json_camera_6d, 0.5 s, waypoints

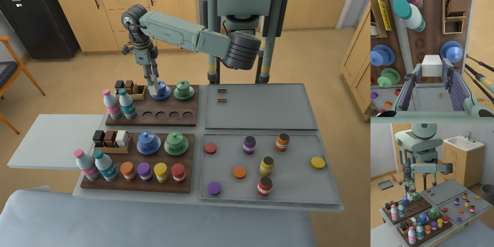R -137 -185 991, 11 65 75, 15 -76 63, 43. Base. Camera 804, -10 -65 -76
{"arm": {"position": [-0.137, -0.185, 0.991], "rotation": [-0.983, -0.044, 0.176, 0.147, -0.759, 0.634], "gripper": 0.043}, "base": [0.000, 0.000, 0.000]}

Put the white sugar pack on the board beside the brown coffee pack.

{"arm": {"position": [-0.218, -0.235, 1.053], "rotation": [-0.990, -0.011, 0.144, 0.101, -0.764, 0.638], "gripper": 0.041}, "base": [0.000, 0.000, 0.000]}
